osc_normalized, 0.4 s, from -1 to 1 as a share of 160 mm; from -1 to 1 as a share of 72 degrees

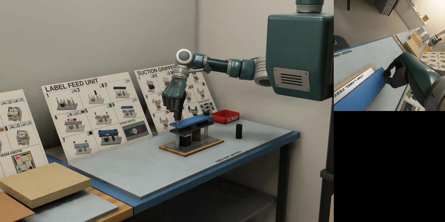R 544 -5 150, 1 0 -100, -40 92 0, 9, tips 14 30 124, 15 63 126, 7 45 62, -10 43 56, -22 41 51. Base. Camera -529 1175 597, 67 -70 -26, -72 -69 0

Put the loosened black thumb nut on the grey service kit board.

[-0.229, 0.098, -0.032, 0.000, 0.000, -0.195, 1.00, 0.000, 0.000, 0.000, 0.000, 0.000, 0.000, 0.000, 0.000, 0.000, 0.000, 0.000, 0.000, 0.000, 0.000, 0.000, 0.000, 0.000, 0.000]
